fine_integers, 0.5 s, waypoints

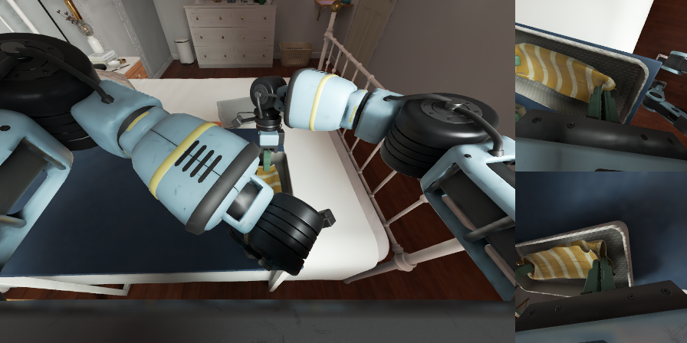R 554 -27 828, -31 0 -95, 95 2 -31, 3. L 349 -29 828, 31 2 -95, -95 -3 -31, 4. Base. Head 0 52. Camera 212 0 1231, 62 0 -78, 0 -100 0
55393,-2713,82756,-20313,-20618,3265,292,34923,-2933,82834,-20775,20132,-3167,368,0,0,0,4,8993

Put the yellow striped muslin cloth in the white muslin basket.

55312,-2792,83084,-20664,-20993,2652,2391,34966,-3010,83111,-21177,20515,-2618,2368,-22,-51,-7,-27,8991
